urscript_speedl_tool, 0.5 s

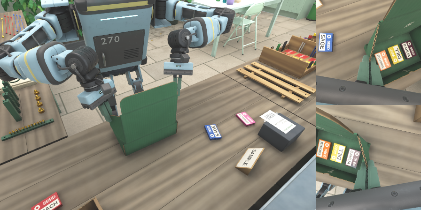R -170 451 448, 23 96 -15, -52 -1 -85, 2. L 75 452 588, -3 86 -50, -100 0 7, 2. Base. Camera 634, 0 66 75, 100 0 0

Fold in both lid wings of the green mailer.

speedl(in_tool([-0.012, -0.073, 0.014, -0.35, 0.24, 0.99]), a=5) # right
rq_move(254) # right
speedl(in_tool([-0.014, 0.075, 0.014, 0.57, 0.23, -0.86]), a=5) # left
rq_move(255) # left
set_base([0.000, 0.000, 0.000])
